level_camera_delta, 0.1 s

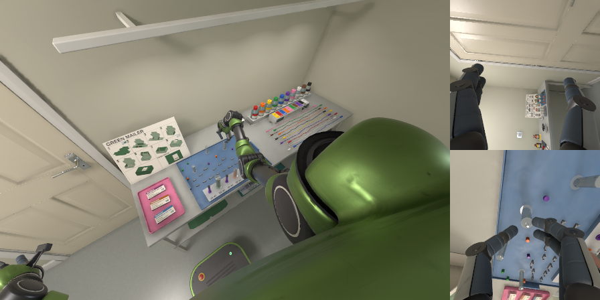R -6 784 717, 0 100 0, 81 0 -59, 23, tips 0 -20 144, 12 19 145, -12 21 145. L -641 511 23, -92 0 39, 0 100 0, 126, tips 0 75 145, 12 -74 147, -12 -74 147. Base. Head -33 52. Camera 899, 0 79 62, 100 0 0

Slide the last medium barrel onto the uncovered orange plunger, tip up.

R501520500500500500508t500496502i500505502m500502502 L500500500500500500500 B500500500
